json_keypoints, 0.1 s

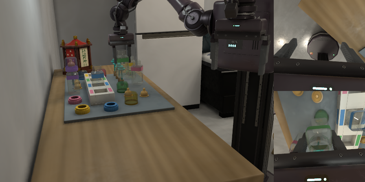R 297 -489 157, 0 1 -100, 82 -57 -1, 54. L 502 103 230, 0 0 -100, 0 -100 0, 110. Base. Camera 1180 332 384, -73 -61 -30, -63 77 -3
{"right": {"points": [297.3, -489.8, 276.6, 266.9, -467.6, 156.8, 327.2, -509.7, 156.3]}, "left": {"points": [501.9, 102.9, 349.6, 501.6, 38.2, 229.4, 501.7, 168.2, 229.8]}, "base": [0.0, 0.0, 0.000]}

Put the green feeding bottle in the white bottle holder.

{"right": {"points": [312.5, -536.0, 274.1, 285.3, -516.4, 154.0, 340.4, -555.6, 154.1]}, "left": {"points": [501.7, 103.4, 349.7, 501.4, 38.6, 229.6, 501.5, 168.6, 229.8]}}
